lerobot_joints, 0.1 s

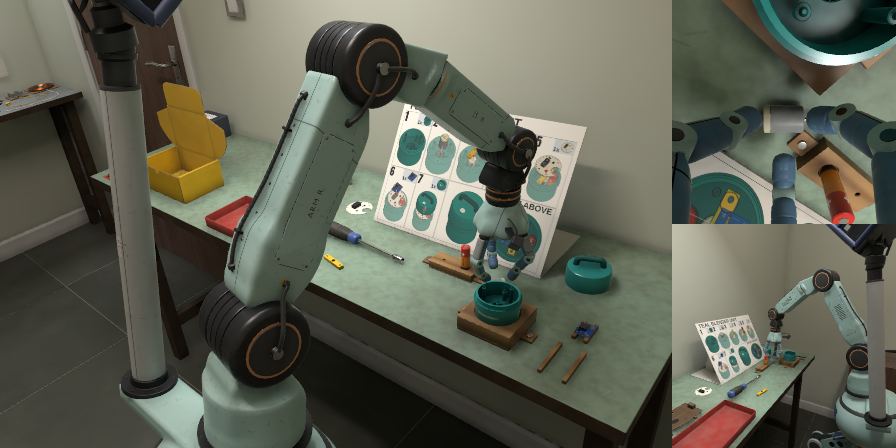R joints 13 18 102 4 50 -119, 448 -98 50, -2 1 -100, -25 97 2, 37, tips 0 -27 147, 23 13 147, -23 13 147. Torso joints 146. Base. Camera -364 -526 687, 60 63 -50, 68 -73 -10
{"j1.pos": 12.6, "j2.pos": 17.8, "j3.pos": 102.3, "j4.pos": 4.1, "j5.pos": 49.8, "j6.pos": -119.4, "grip.pos": 26, "thumb_x.pos": 0.0, "thumb_y.pos": -26.6, "thumb_z.pos": 146.8, "index_x.pos": 23.0, "index_y.pos": 13.3, "index_z.pos": 146.7, "middle_x.pos": -22.7, "middle_y.pos": 12.9, "middle_z.pos": 147.1, "t1.pos": 145.7, "forward.pos": 0.0, "left.pos": 0.0, "turn_left.pos": 0.0}

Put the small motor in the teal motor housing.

{"j1.pos": 12.8, "j2.pos": 18.3, "j3.pos": 101.5, "j4.pos": 3.8, "j5.pos": 49.6, "j6.pos": -127.3, "grip.pos": 26, "thumb_x.pos": 0.0, "thumb_y.pos": -26.6, "thumb_z.pos": 146.8, "index_x.pos": 22.6, "index_y.pos": 13.2, "index_z.pos": 147.2, "middle_x.pos": -22.7, "middle_y.pos": 13.1, "middle_z.pos": 147.0, "t1.pos": 145.7, "forward.pos": -0.1, "left.pos": 0.0, "turn_left.pos": 0.0}
